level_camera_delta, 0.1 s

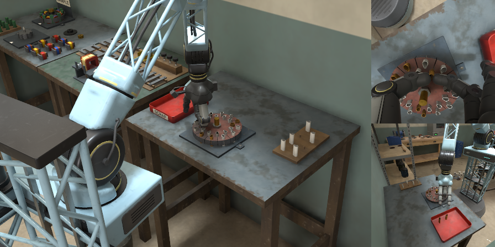R -6 934 1442, 0 100 0, -24 0 97, 3, tips 0 -17 160, 30 104 172, 0 9 161, -30 98 175. Camera 1814, -4 54 84, 100 7 0

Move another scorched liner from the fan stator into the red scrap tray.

R500492501500500500497t500524482i500494503m500465469r500497501
